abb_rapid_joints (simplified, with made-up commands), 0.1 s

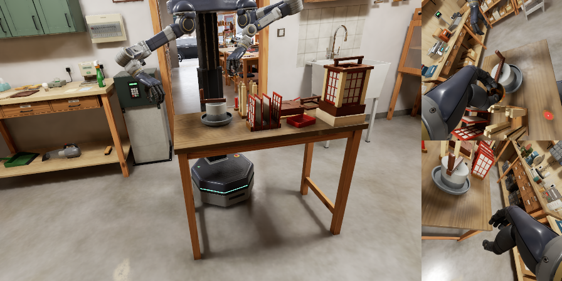R joints 89 68 -81 64 103 -80 -81, 406 -508 1003, 0 0 -100, 64 77 0, 43, tips 15 18 124, 21 76 125, 4 77 125, -12 77 122, -27 79 109. L joints 25 99 -112 116 71 -32 29, 341 -41 1059, 0 0 -100, -28 96 0, 15, tips 15 -31 124, 24 -60 125, 6 -62 125, -10 -42 56, -22 -42 51. Torso joints 709. Base. Camera 1555 -679 1303, -84 32 -43, 39 92 -8
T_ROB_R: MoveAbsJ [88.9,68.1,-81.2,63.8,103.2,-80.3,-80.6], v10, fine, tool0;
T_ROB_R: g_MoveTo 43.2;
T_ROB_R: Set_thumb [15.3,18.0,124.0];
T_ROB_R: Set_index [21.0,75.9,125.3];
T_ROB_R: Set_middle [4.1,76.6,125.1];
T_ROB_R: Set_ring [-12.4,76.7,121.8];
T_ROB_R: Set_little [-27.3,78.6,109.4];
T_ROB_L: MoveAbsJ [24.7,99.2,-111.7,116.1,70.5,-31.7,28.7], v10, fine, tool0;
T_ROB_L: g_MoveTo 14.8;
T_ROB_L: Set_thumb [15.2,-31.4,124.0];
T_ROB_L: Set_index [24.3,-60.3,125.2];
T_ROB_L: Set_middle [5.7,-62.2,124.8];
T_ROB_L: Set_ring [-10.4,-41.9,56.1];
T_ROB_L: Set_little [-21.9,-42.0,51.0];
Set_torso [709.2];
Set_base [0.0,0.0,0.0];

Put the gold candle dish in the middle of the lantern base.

T_ROB_R: MoveAbsJ [88.9,68.0,-81.2,63.7,103.1,-80.2,-80.7], v10, fine, tool0;
T_ROB_R: g_MoveTo 43.1;
T_ROB_R: Set_thumb [15.4,17.7,124.0];
T_ROB_R: Set_index [20.9,75.7,125.5];
T_ROB_R: Set_middle [4.1,76.5,125.1];
T_ROB_R: Set_ring [-12.4,76.5,121.7];
T_ROB_R: Set_little [-27.2,78.5,109.4];
T_ROB_L: MoveAbsJ [34.6,101.8,-113.5,117.4,75.4,-27.9,22.3], v400, fine, tool0;
T_ROB_L: g_MoveTo 0.2;
T_ROB_L: Set_thumb [16.8,-43.7,120.2];
T_ROB_L: Set_index [22.8,-53.4,122.7];
T_ROB_L: Set_middle [6.0,-57.4,122.8];
T_ROB_L: Set_ring [-10.0,-41.5,56.8];
T_ROB_L: Set_little [-21.2,-41.3,51.5];
Set_torso [710.4];
